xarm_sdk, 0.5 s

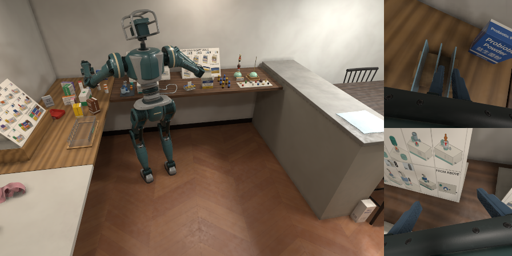R 412 -351 987, 64 8 -76, 13 -99 1, 110. L 674 378 892, 63 -7 -78, -11 -99 0, 16. Base. Camera -1645 493 1776, 72 -39 -58, -47 -88 1
right.set_servo_cartesian([411.8, -351.1, 987.0, 179.6, -40.4, 7.8])
right.set_gripper_position(850)
left.set_servo_cartesian([674.0, 378.5, 892.0, -179.8, -39.1, -6.6])
left.set_gripper_position(127)
base.move(0.0, 0.0, 0.0)

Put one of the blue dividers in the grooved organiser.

right.set_servo_cartesian([412.0, -350.8, 987.3, 179.5, -40.4, 7.9])
left.set_servo_cartesian([675.5, 368.2, 871.6, -180.2, -38.5, -6.3])
base.move(-0.2, -0.1, 0.0)
